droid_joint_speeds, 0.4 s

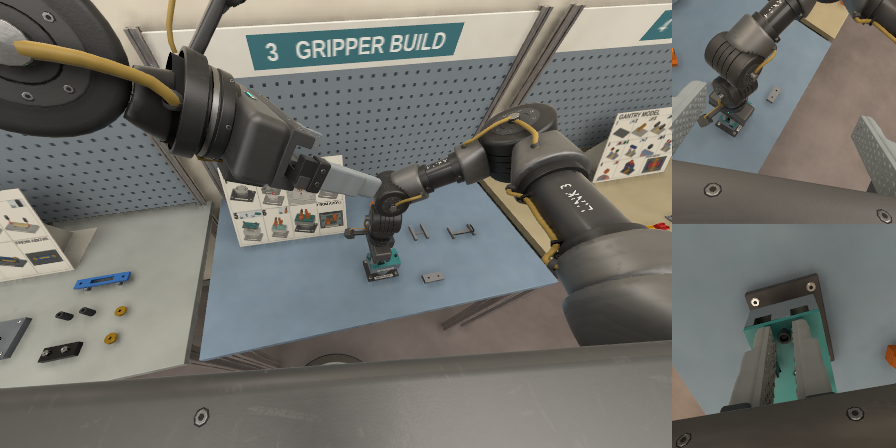R joints 89 15 -125 102 -55 -9 -101, 458 -146 961, 0 0 -100, 100 9 0, 14. L joints 138 29 -87 144 -41 -5 -13, 335 -17 1448, 32 -74 -59, -88 -47 12, 110. Torso joints 924. Base. Camera 124 -5 1611, 59 -4 -80, -6 -100 0

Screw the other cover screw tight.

[0.02, -0.01, -0.04, 0.01, 0.03, 0.01, -1.92, 0.86, 0.00, 0.00, 0.00, 0.00, 0.00, 0.00, 0.00, 0.00, -0.001, 0.000, 0.000, 0.000]
